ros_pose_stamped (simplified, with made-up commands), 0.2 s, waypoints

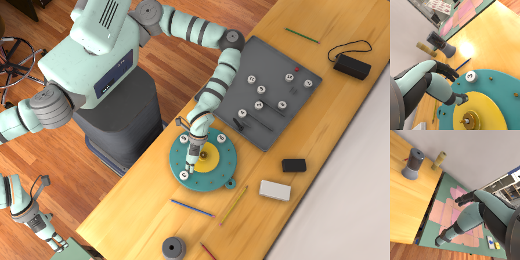R 361 -482 262, 1 0 -100, 94 -34 1, 81, tips 13 -10 103, 18 89 104, 3 90 105. L 508 -48 100, 1 -1 -100, -47 88 -1, 42, tips 13 -13 104, 20 -67 105, 5 -67 105. Base. Camera 718 -311 1198, -23 31 -92, 79 61 1
right_pose: {position: {x: 0.3608, y: -0.4821, z: 0.2621}, orientation: {x: 0.818, y: 0.576, z: 0.004, w: 0.000}}
right_gripper: {position: 0.0806}
right_thumb: {thumb_x: 0.0126, thumb_y: -0.0104, thumb_z: 0.1033}
right_index: {index_x: 0.0178, index_y: 0.0890, index_z: 0.1043}
right_middle: {middle_x: 0.0034, middle_y: 0.0896, middle_z: 0.1053}
left_pose: {position: {x: 0.5079, y: -0.0479, z: 0.1004}, orientation: {x: -0.240, y: 0.971, z: -0.004, w: 0.002}}
left_gripper: {position: 0.0417}
left_thumb: {thumb_x: 0.0127, thumb_y: -0.0125, thumb_z: 0.1045}
left_index: {index_x: 0.0200, index_y: -0.0668, index_z: 0.1055}
left_middle: {middle_x: 0.0053, middle_y: -0.0669, middle_z: 0.1052}
base: {forward: 0.0000, left: 0.0000, turn_left: 0.000}

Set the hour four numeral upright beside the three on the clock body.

right_pose: {position: {x: 0.3613, y: -0.4817, z: 0.2620}, orientation: {x: 0.818, y: 0.576, z: 0.004, w: 0.000}}
left_pose: {position: {x: 0.5119, y: 0.0109, z: 0.1047}, orientation: {x: -0.328, y: 0.945, z: -0.003, w: 0.000}}
left_gripper: {position: 0.0411}
left_thumb: {thumb_x: 0.0128, thumb_y: -0.0116, thumb_z: 0.1045}
left_index: {index_x: 0.0199, index_y: -0.0666, index_z: 0.1055}
left_middle: {middle_x: 0.0052, middle_y: -0.0666, middle_z: 0.1051}
base: {forward: -0.0001, left: -0.0001, turn_left: 0.000}
